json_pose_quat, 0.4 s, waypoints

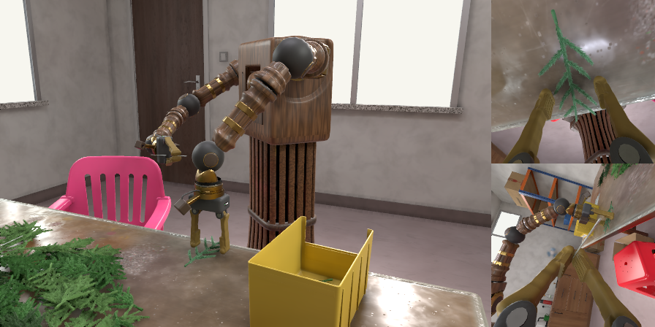R 457 169 174, -14 99 0, 0 0 -100, 0. L 446 496 26, 0 0 -100, 70 -71 0, 63. Camera 671 1305 417, -35 -91 -23, -93 36 1
{"right": {"position": [0.457, 0.169, 0.174], "rotation": [0.707, -0.704, -0.051, 0.051], "gripper": 0.000}, "left": {"position": [0.446, 0.496, 0.026], "rotation": [0.002, 0.926, 0.379, -0.001], "gripper": 0.063}}

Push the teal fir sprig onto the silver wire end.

{"left": {"position": [0.389, 0.416, 0.103], "rotation": [0.002, 0.988, 0.154, -0.004], "gripper": 0.061}}
